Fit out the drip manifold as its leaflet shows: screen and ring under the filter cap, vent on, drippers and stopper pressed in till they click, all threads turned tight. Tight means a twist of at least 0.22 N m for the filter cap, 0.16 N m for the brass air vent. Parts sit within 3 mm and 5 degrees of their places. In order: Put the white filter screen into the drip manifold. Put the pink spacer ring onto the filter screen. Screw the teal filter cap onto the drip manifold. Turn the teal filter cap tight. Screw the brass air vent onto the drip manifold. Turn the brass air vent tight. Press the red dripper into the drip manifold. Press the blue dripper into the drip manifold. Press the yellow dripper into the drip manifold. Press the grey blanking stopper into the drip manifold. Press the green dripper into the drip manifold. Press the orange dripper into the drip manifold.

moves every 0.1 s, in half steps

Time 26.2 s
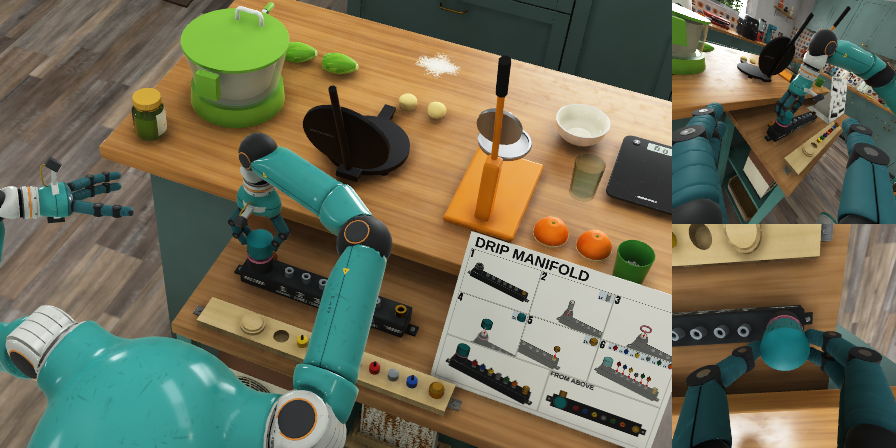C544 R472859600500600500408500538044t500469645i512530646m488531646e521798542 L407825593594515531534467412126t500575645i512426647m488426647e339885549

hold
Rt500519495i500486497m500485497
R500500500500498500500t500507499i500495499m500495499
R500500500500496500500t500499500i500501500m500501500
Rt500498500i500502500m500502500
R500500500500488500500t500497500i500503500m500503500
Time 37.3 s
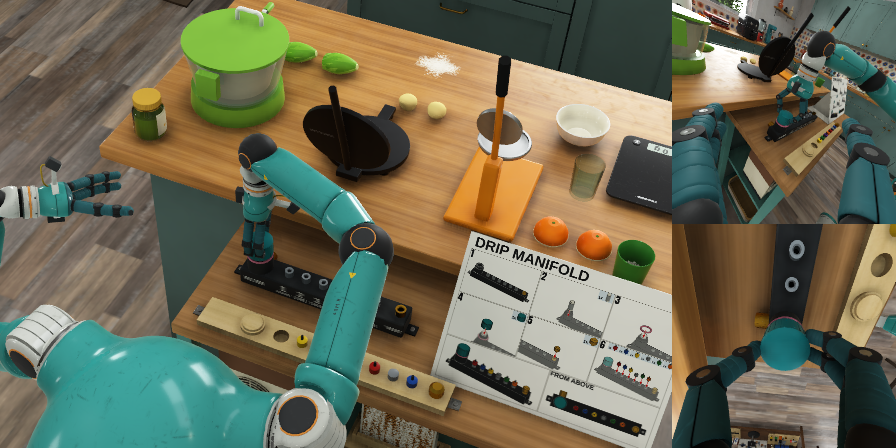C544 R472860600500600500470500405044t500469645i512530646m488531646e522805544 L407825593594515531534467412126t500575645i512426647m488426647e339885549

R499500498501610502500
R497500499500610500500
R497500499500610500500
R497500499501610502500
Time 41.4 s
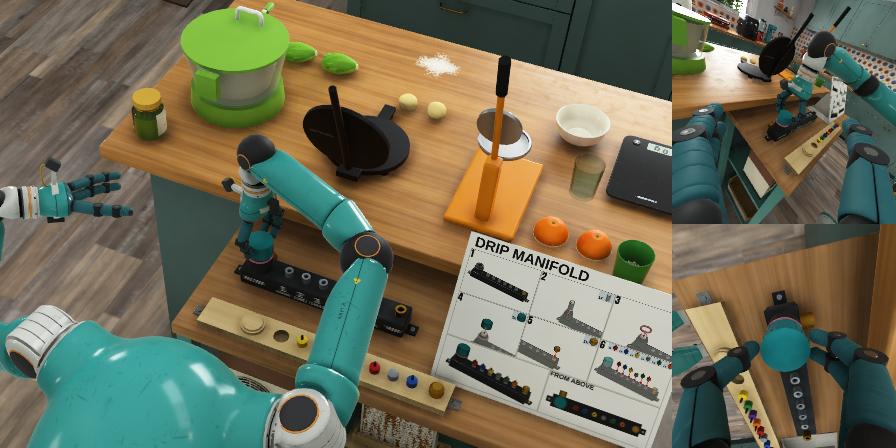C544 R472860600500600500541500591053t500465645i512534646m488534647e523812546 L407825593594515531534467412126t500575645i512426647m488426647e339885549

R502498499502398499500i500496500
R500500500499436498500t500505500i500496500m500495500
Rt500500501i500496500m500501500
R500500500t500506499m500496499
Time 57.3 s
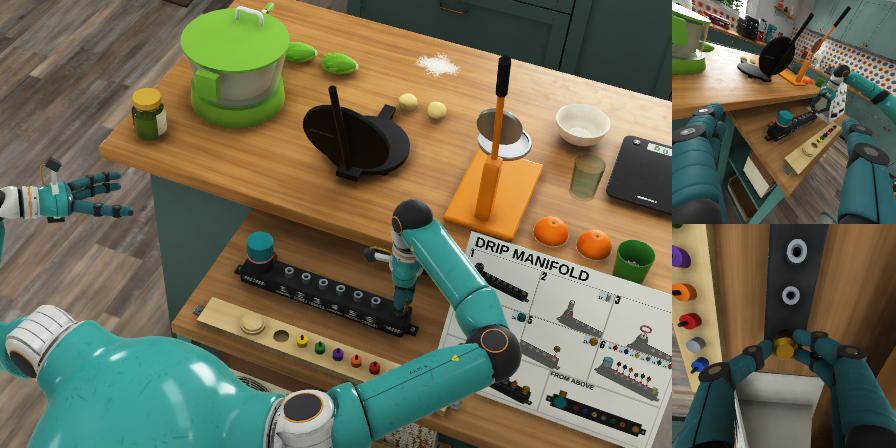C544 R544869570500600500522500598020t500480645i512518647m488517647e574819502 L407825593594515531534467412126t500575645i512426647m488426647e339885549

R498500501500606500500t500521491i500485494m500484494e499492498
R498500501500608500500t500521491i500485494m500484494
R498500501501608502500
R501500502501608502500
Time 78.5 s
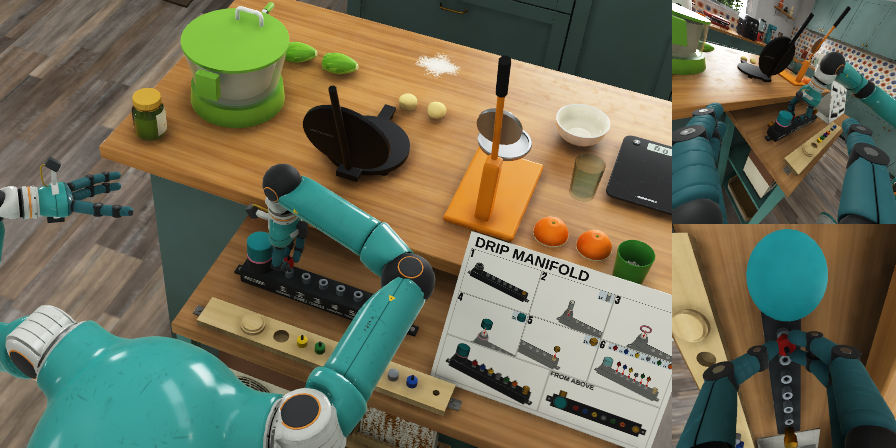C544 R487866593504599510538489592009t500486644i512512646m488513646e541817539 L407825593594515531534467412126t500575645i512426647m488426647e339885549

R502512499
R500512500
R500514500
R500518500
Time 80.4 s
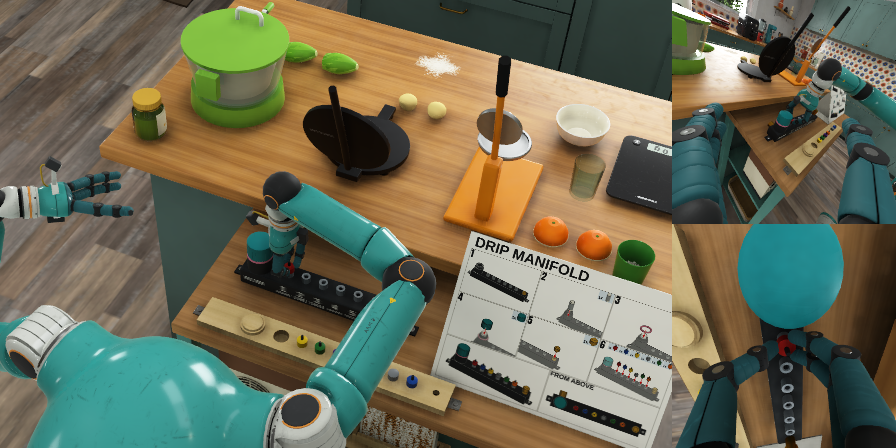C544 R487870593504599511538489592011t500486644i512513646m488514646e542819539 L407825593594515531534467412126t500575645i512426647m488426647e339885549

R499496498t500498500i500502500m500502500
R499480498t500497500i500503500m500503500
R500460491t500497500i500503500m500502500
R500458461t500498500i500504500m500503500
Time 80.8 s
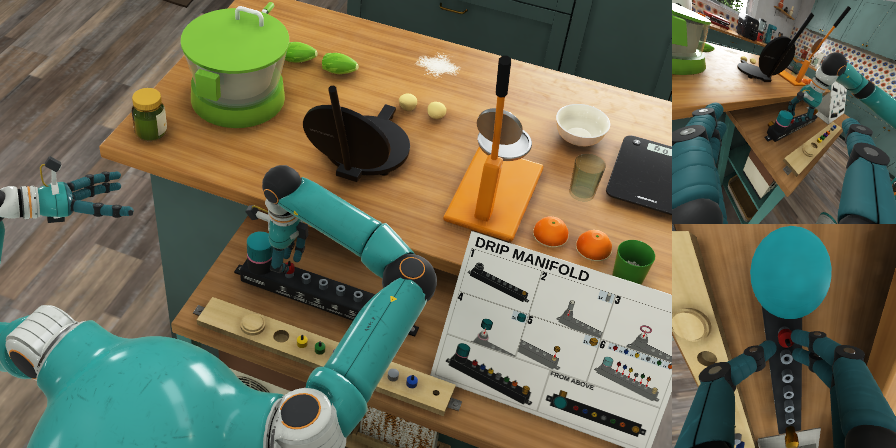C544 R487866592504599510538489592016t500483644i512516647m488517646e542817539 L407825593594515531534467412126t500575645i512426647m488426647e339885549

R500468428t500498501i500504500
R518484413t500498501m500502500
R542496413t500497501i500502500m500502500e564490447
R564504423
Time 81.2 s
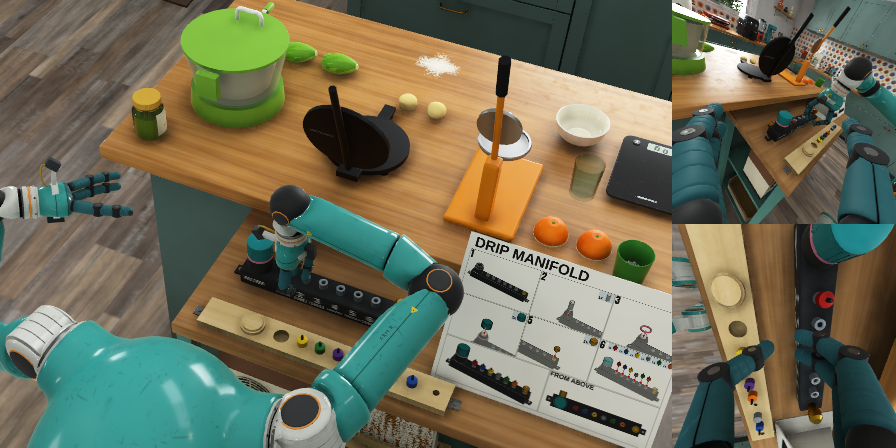C544 R493861573505599512538488592023t500480645i512520647m488520646e552814530 L407825593594515531534467412126t500575645i512426647m488426647e339885549

R579506432
R583506436
R583506436
R581506437496500502500
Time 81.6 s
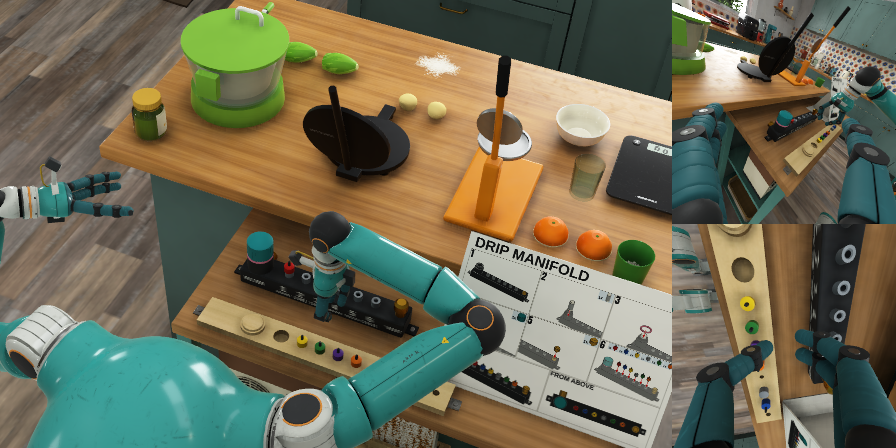C544 R512862559504599511538488592024t500479645i512520647m488520646e568815512 L407825593594515531534467412126t500575645i512426647m488426647e339885549

R582506439
R582506439e543492391
R584506438e531484385
R582506439
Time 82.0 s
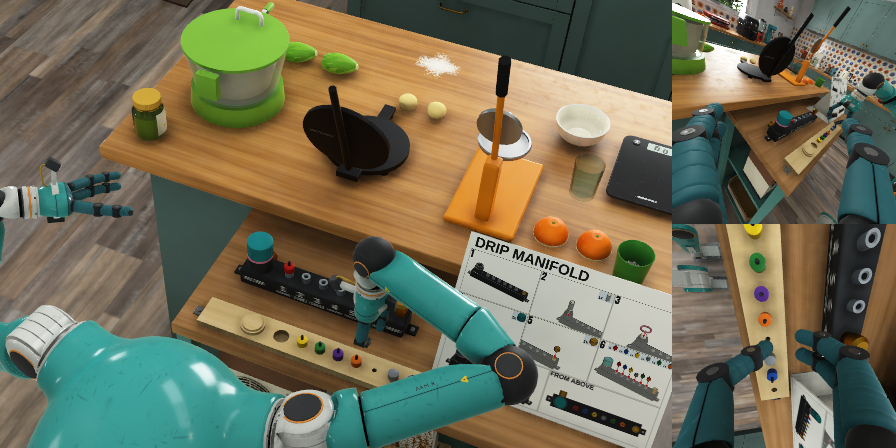C544 R528863547504599510538489592024t500479645i512520647m488520646e578813488 L407825593594515531534467412126t500575645i512426647m488426647e339885549

R582506439
R581514441
R572524446
R547534463
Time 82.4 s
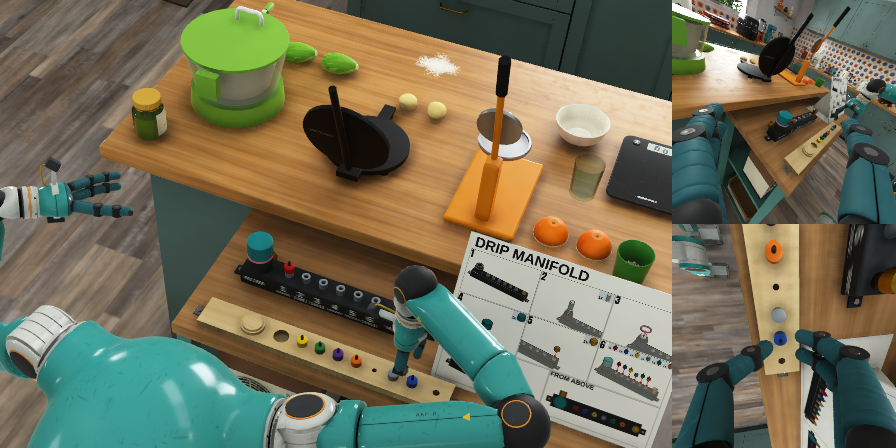C544 R547867533504599510538489592024t500479645i512520647m488520646e579810462 L407825593594515531534467412126t500575645i512426647m488426647e339885549

R521538484
R505526498
hold
hold
R500500500
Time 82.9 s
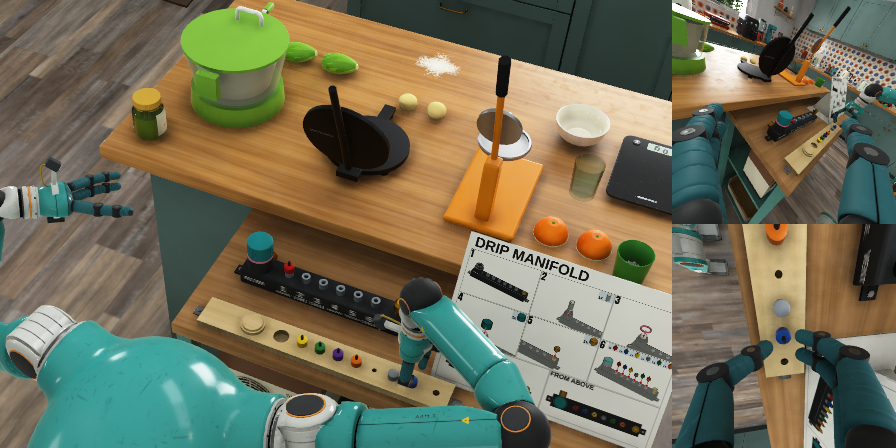C544 R548872532504599510538489592024t500479645i512520647m488520646e578810459 L407825593594515531534467412126t500575645i512426647m488426647e339885549

R500504500
R500516500
R500526500
R500528500
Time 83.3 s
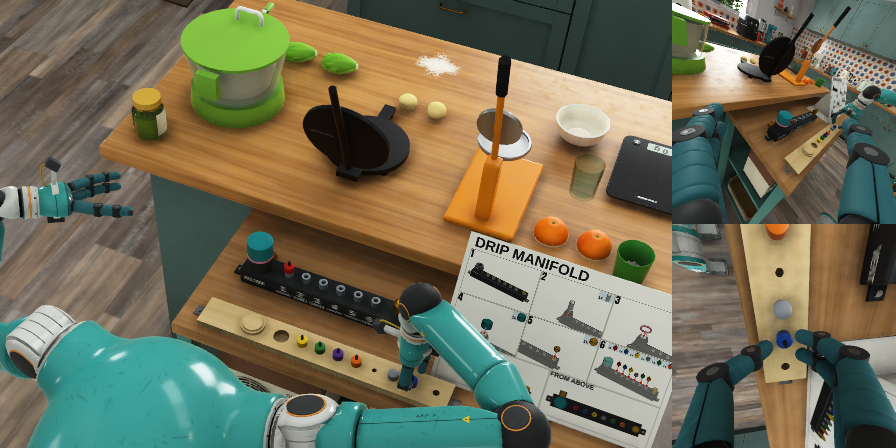C544 R548876532504599510538490592024t500479645i512520647m488520646e579810459 L407825593594515531534467412126t500575645i512426647m488426647e339885549

R500526500t500503500i500496500m500496500
R500518500t500504500i500495500m500495500
R500510500i500495500
Rt500504500i500495500m500495500
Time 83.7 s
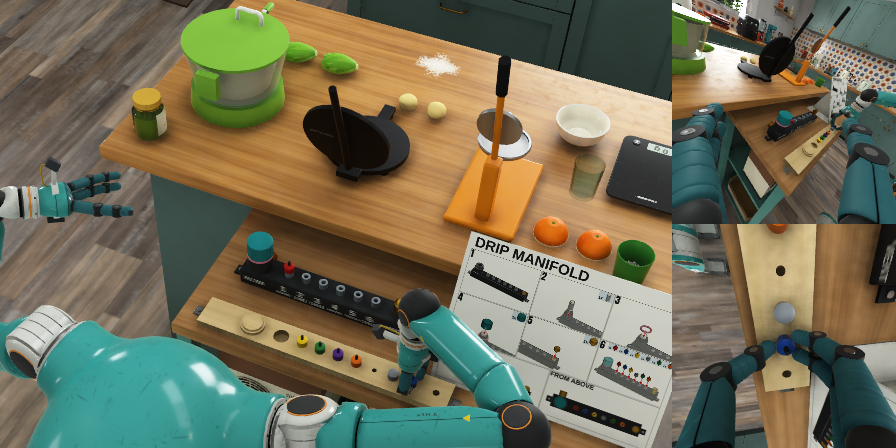C544 R548879532504599510538490592016t500482645i512516647m488516647e579811460 L407825593594515531534467412126t500575645i512426647m488426647e339885549

Rt500504501i500495500m500495500
Rt500501501i500495500m500495500
R501500502t500505498i500495498m500496498
R500482500t500517492i500487494m500487494
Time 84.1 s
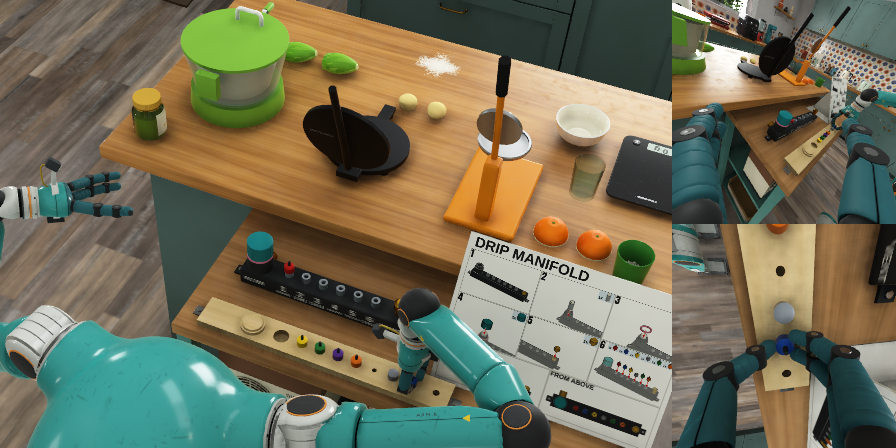C544 R548879532504599510538490592013t500483646i512513647m488514647e579811460 L407825593594515531534467412126t500575645i512426647m488426647e339885549

R498458501t500527485i500480490m500480490
R482436515t500529483i500479489m500478489
R461432531t500529484i500479490m500477489
R440454547t500528484e504510592
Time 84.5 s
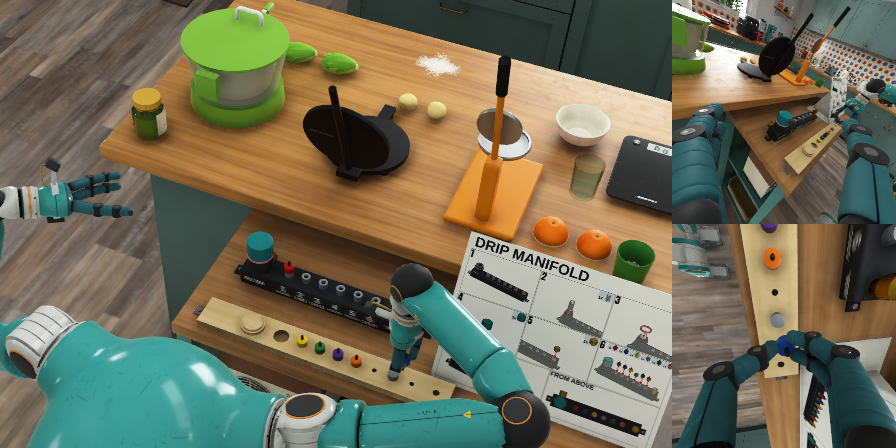C544 R542866537504599510538489592009t500486644i512511645m488513646e579811465 L407825593594515531534467412126t500575645i512426647m488426647e339885549

R426482560497500499500m500476489e502518617
R418496566e492518629
R415502565e478514626
R417500564
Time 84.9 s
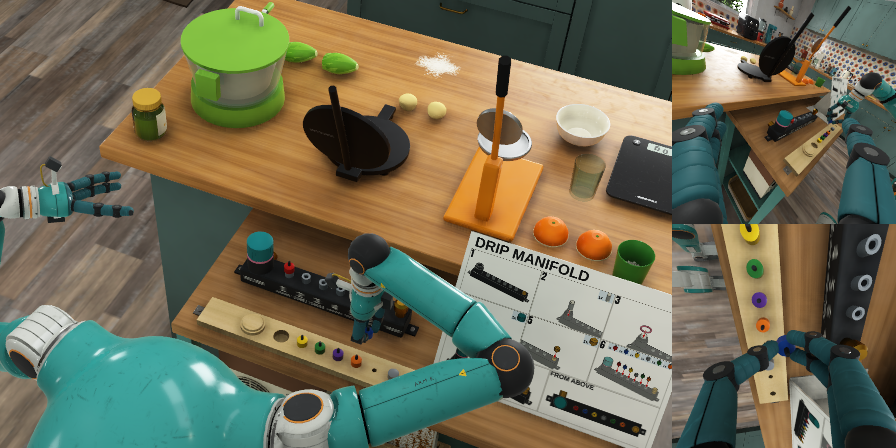C544 R524865551504600509538490592009t500486644i512511645m488513646e577814492 L407825593594515531534467412126t500575645i512426647m488426647e339885549

R417500564
R418500566
R418500566
R421500568
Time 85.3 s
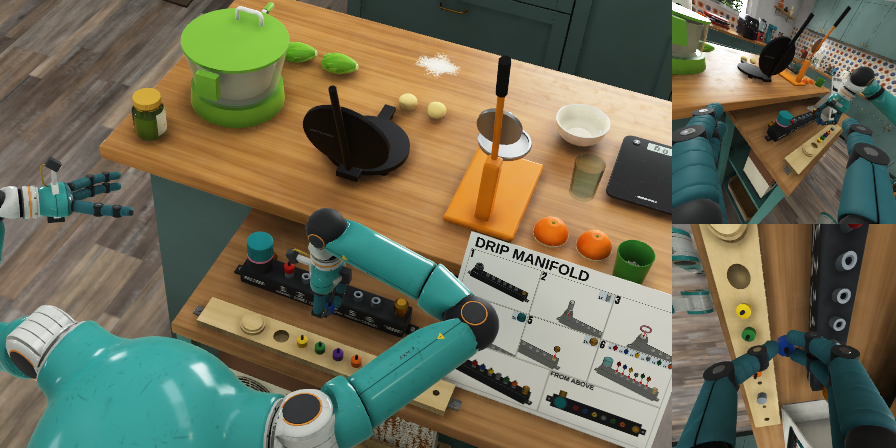C544 R505865565504600508538490592009t500486644i512511645m488513646e566817516 L407825593594515531534467412126t500575645i512426647m488426647e339885549

R428500574e435498580
R447502587
R469502593
R490502579503498501500
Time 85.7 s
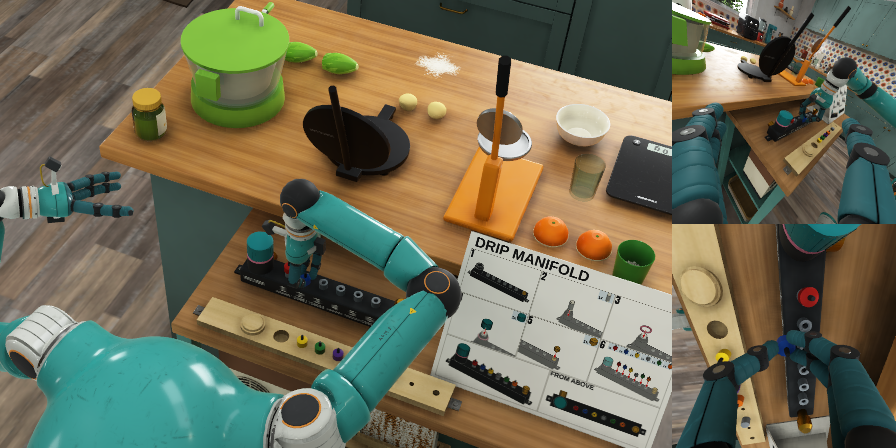C544 R495865584504600508538491592009t500486644i512511645m488513646e552817531 L407825593594515531534467412126t500575645i512426647m488426647e339885549

R502500558
R505500531
hold
hold
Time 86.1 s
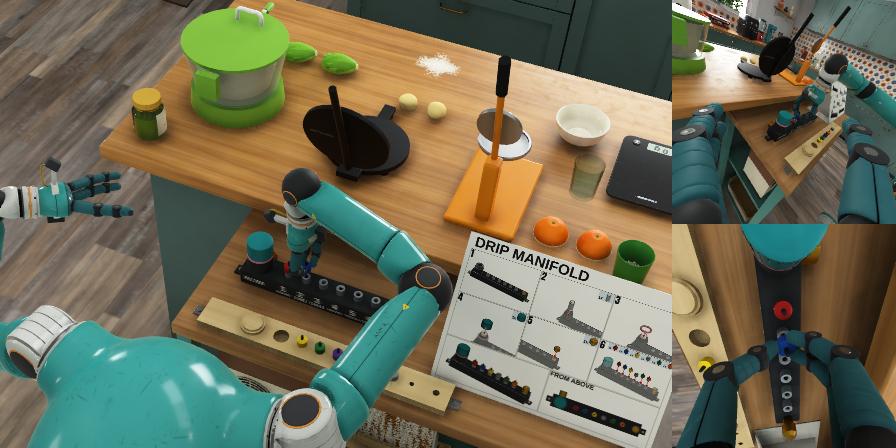C544 R496865589504600509538490592009t500486644i512511645m488513646e548818534 L407825593594515531534467412126t500575645i512426647m488426647e339885549

hold
hold
R500504500499500498500
R501510502498500495500
R501514502i500480491m500475488
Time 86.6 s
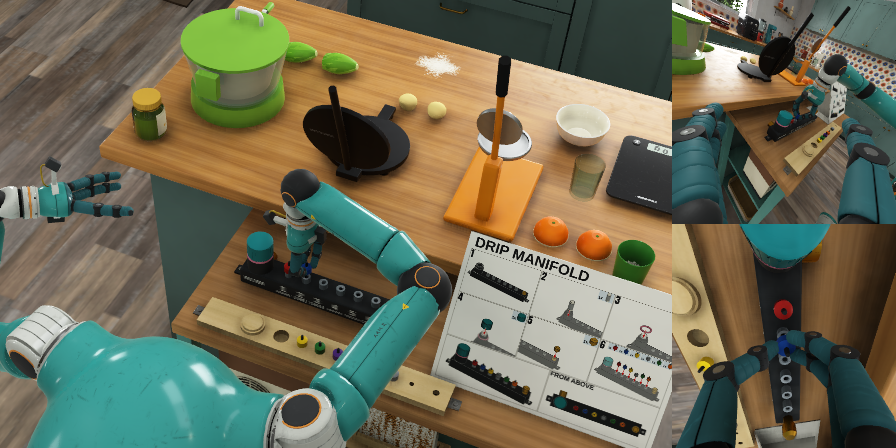C544 R496866590506599508537490592009t500486644i512511645m488513646e548818535 L407825593594515531534467412126t500575645i512426647m488426647e339885549

R500514500
R499516498
R498516501
R500518500
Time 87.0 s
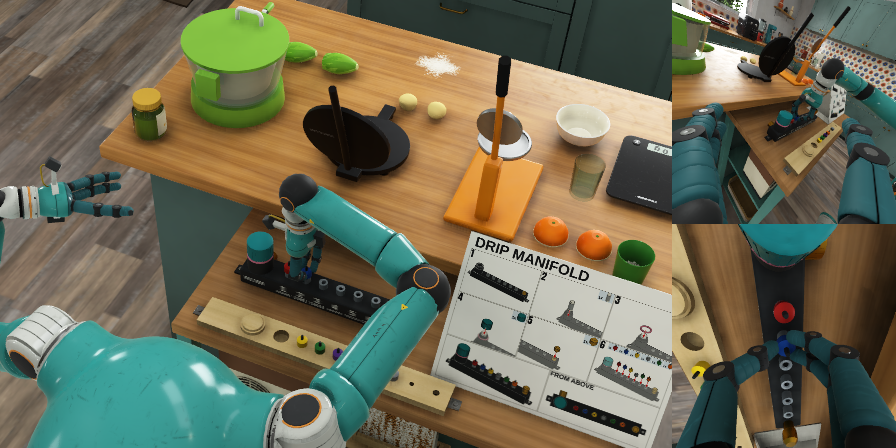C544 R496869590506599508537490592009t500486644i512511646m488513646e548820535 L407825593594515531534467412126t500575645i512426647m488426647e339885549

R500518500
R502522499
R502528499
Rt500527485i500478489m500476489
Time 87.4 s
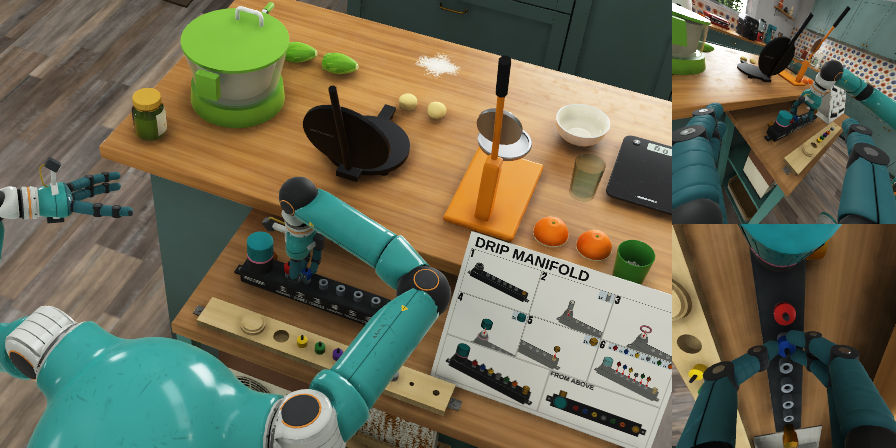C544 R496870590506599509537489592009t500487644i512511646m488514646e548820535 L407825593594515531534467412126t500575645i512426647m488426647e339885549

hold
R502516499
R502506499
R500500500
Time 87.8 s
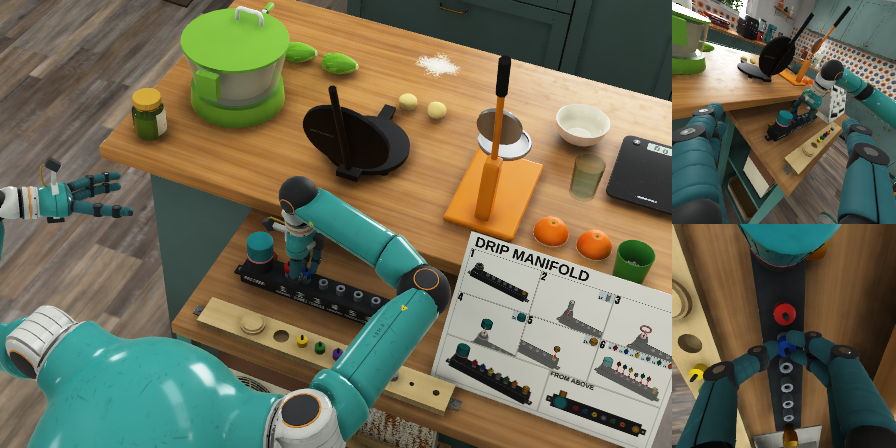C544 R496870590506599509537490592009t500487644i512511645m488514646e548820535 L407825593594515531534467412126t500575645i512426647m488426647e339885549

R500494500
R500492500
Rt500525487i500481491m500479490
Rt500527485i500479490m500477489
Ri500479489
Rt500521489i500484492m500482492
R502498499t500508497i500494498m500494498
R502500499t500499500i500501500m500501500
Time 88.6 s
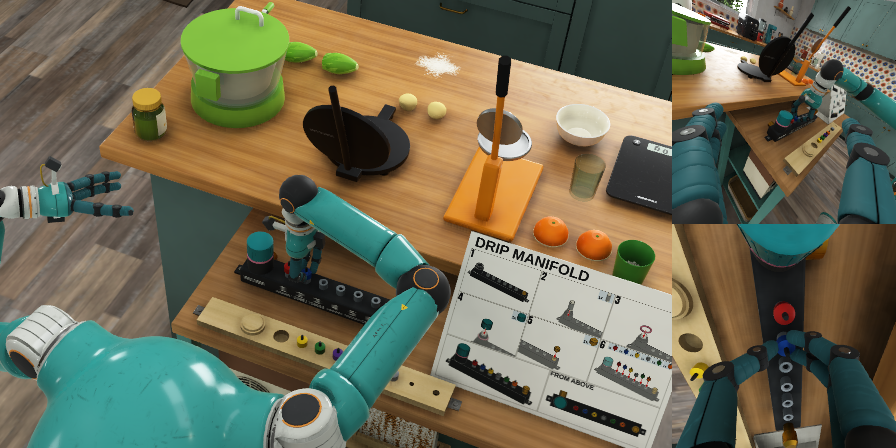C544 R496870590506599508537490592010t500485644i512511646m488514647e548820535 L407825593594515531534467412126t500575645i512426647m488426647e339885549

Rt500498500i500502500m500502500
R500498500t500497500i500503500m500503500
R500484500t500497500i500504500m500504500
R499468494t500497500
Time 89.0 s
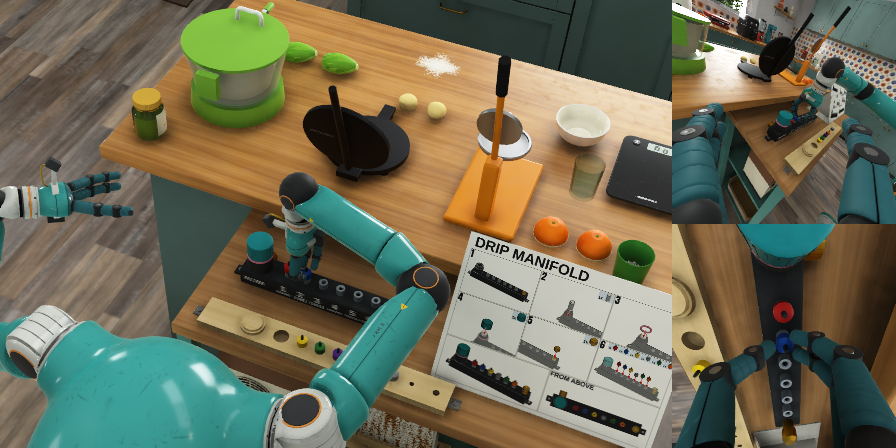C544 R496867590506599508537490592018t500482645i512515646m488518647e547819535 L407825593594515531534467412126t500575645i512426647m488426647e339885549

R494462472t500499500i500505500m500503500
R489464446t500499500
R489478426t500499501
R490496415t500498501i500502500e533488470
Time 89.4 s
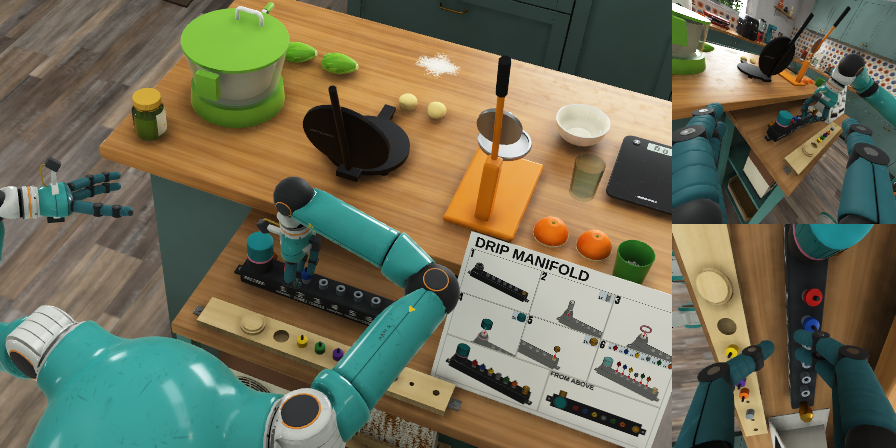C544 R494861577506599509537489592022t500480645i512519646m488520647e551815532 L407825593594515531534467412126t500575645i512426647m488426647e339885549

R498508409499500503500
R505514410
R507528418499502503500
R506538430500502504500
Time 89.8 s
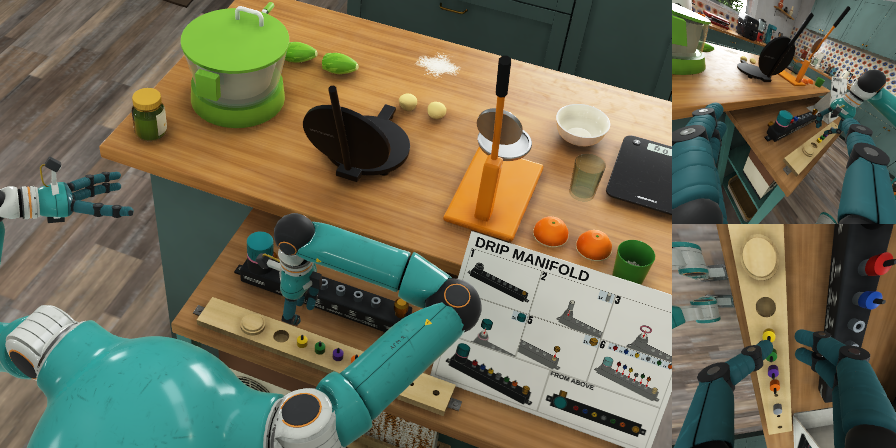C544 R494864560505599510538489592024t500479646i512520646m488520647e559815524 L407825593594515531534467412126t500575645i512426647m488426647e339885549

R504542456499500503500
R503538483
R500522496
hold
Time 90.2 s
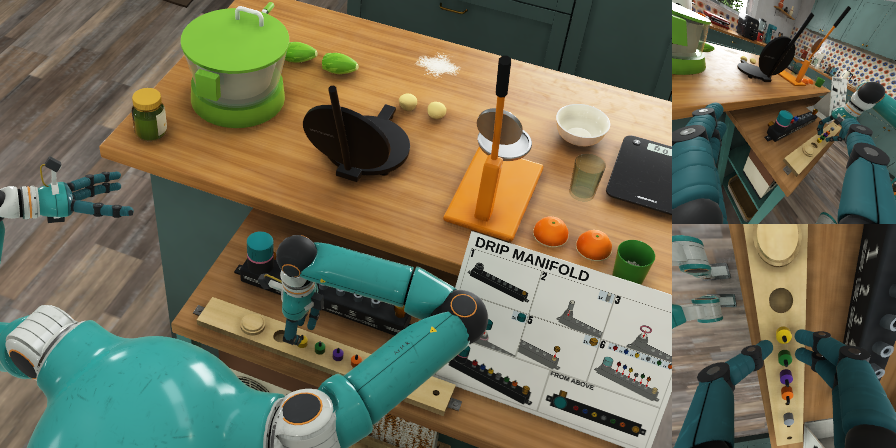C544 R495872554504599510538490592024t500479646i512520646m488520647e562820521 L407825593594515531534467412126t500575645i512426647m488426647e339885549

hold
R501500502
R501504502
R501516502
R500528500
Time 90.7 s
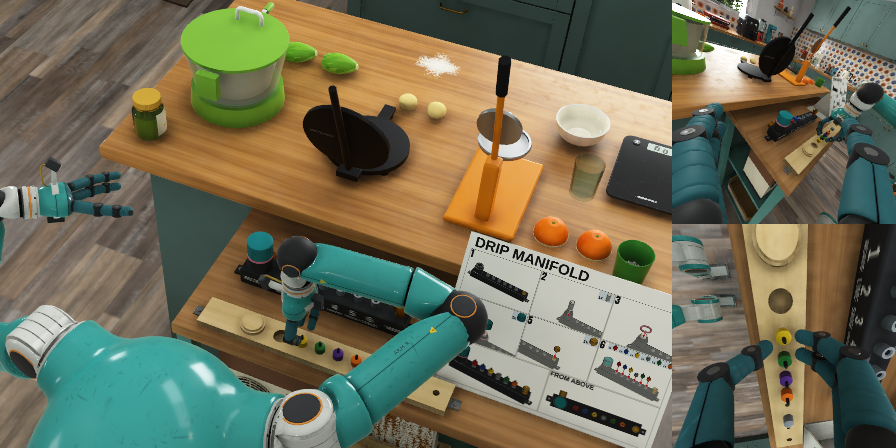C544 R495873554504599510538490592024t500479646i512520646m488520647e563821521 L407825593594515531534467412126t500575645i512426647m488426647e339885549

R500530500
R502526499t500504500i500496500m500495500
R500518500t500505500
R500510500t500505500i500496500m500495500
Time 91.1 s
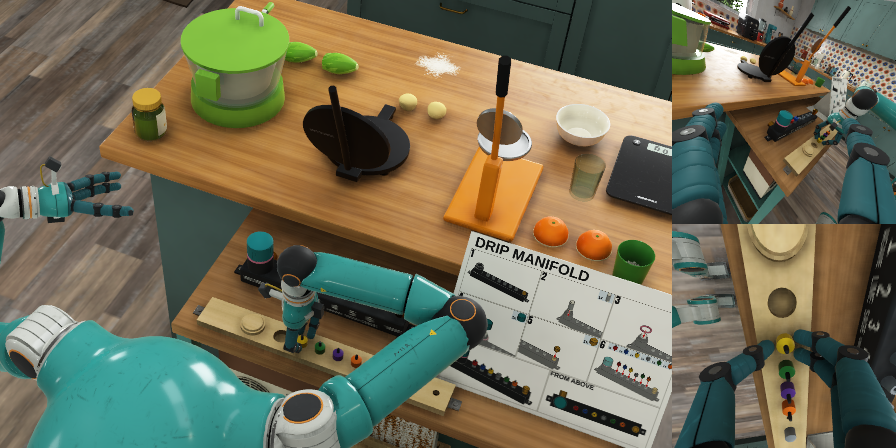C544 R495879554504599510538490592019t500482646i512518646m488517647e563824521 L407825593594515531534467412126t500575645i512426647m488426647e339885549

R500504500t500505500i500496500m500494500
Rt500505500i500496500m500494500
Rt500500499i500496501m500499500
R501500502t500502499i500499500m500497499
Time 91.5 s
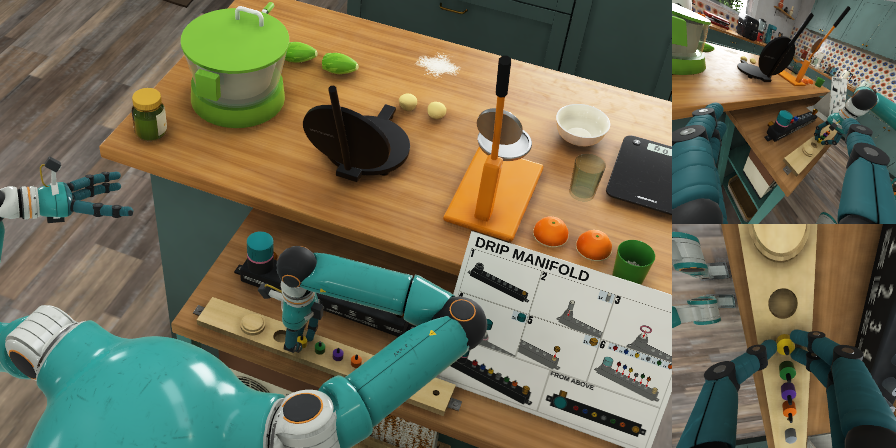C544 R495879554504599509538490592014t500484646i512515647m488515648e563824521 L407825593594515531534467412126t500575645i512426647m488426647e339885549

R501484502t500513494i500492496m500489495e501482497
R502460504t500525488i500484492m500480491
R505438520t500531482i500478488m500475487
R509430540i500479490
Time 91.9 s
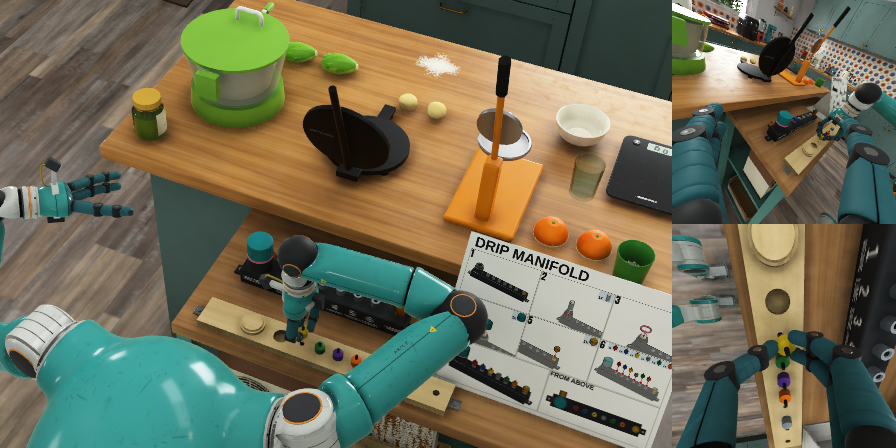C544 R496871556504599510538490592009t500486645i512512645m488514647e562819521 L407825593594515531534467412126t500575645i512426647m488426647e339885549

R517452567t500528484m500475488
R524482588i500480491
R528498597
R531500593
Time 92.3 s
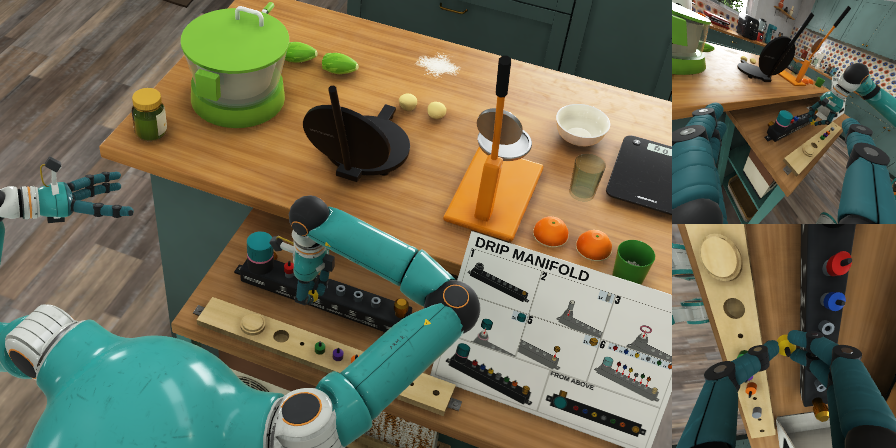C544 R500865574504600509538491592009t500487644i512512645m488514647e558817525 L407825593594515531534467412126t500575645i512426647m488426647e339885549

R527502575
R519502553
R511502528
hold
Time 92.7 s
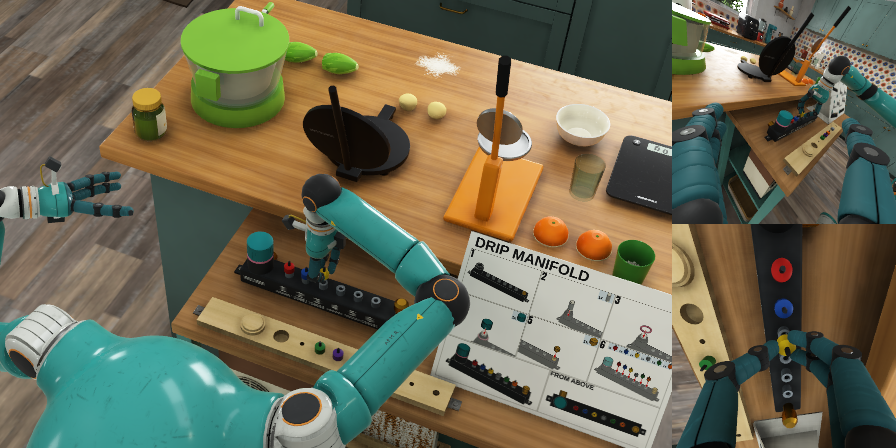C544 R505865586504600508538491592009t500487644i512512645m488514647e555819529 L407825593594515531534467412126t500575645i512426647m488426647e339885549

hold
R499500498502500499500
hold
hold
